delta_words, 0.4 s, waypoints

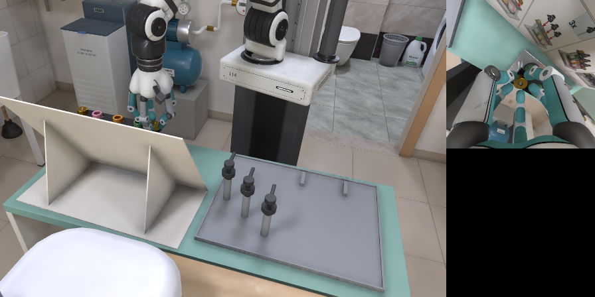R -153 500 782, 0 100 0, -84 0 55, 30, tips 0 -22 145, 23 -7 146, 14 19 146, -14 19 146, -22 -7 146. Base. Camera 634, 3 60 80, 100 -5 0

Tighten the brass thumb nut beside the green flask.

R down 1 ccw 48 open 2t500499500i501500500m501500500r500501500l499500500
